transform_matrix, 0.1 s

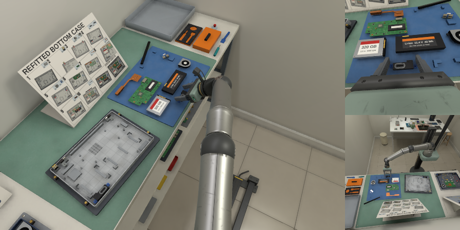R 437 -688 30, 78 0 -63, 0 -100 0, 72. Base. Camera 136 -14 891, 26 -51 -82, -88 -47 1
matrix: 0.629 0.003 0.778 0.437 0.002 -1.000 0.002 -0.688 0.778 0.000 -0.629 0.030; gripper: 0.072
base: 0.000 0.000 0.000

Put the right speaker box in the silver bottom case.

matrix: 0.628 0.003 0.778 0.437 0.002 -1.000 0.002 -0.688 0.778 0.001 -0.628 0.026
